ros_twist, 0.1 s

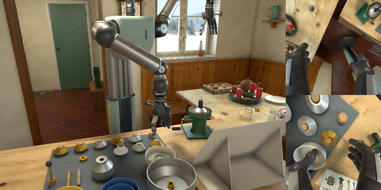R 548 -197 112, -1 1 -100, -23 97 2, 82, tips 0 -51 145, 23 49 147, 0 49 147, -23 48 147. L 364 429 566, 0 0 -100, 0 -100 0, 126, tips 0 76 145, 23 -74 147, 0 -74 147, -23 -74 147. Base. Camera 1231 -857 607, -74 60 -31, 63 77 -2

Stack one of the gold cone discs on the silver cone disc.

right_twist: {linear: {x: -0.002, y: -0.054, z: -0.092}, angular: {x: 0.00, y: 0.01, z: -0.08}}
right_gripper: {position: 0.082}
right_thumb: {thumb_x: 0.000, thumb_y: 0.000, thumb_z: 0.000}
right_index: {index_x: 0.000, index_y: 0.000, index_z: 0.000}
right_middle: {middle_x: 0.000, middle_y: 0.000, middle_z: 0.000}
right_ring: {ring_x: 0.000, ring_y: 0.000, ring_z: 0.000}
left_twist: {linear: {x: 0.000, y: 0.000, z: 0.000}, angular: {x: 0.00, y: 0.00, z: 0.00}}
left_gripper: {position: 0.126}
left_thumb: {thumb_x: 0.000, thumb_y: 0.000, thumb_z: 0.000}
left_index: {index_x: 0.000, index_y: 0.000, index_z: 0.000}
left_middle: {middle_x: 0.000, middle_y: 0.000, middle_z: 0.000}
left_ring: {ring_x: 0.000, ring_y: 0.000, ring_z: 0.000}
cmd_vel: {linear: {x: 0.000, y: 0.000}, angular: {z: 0.00}}
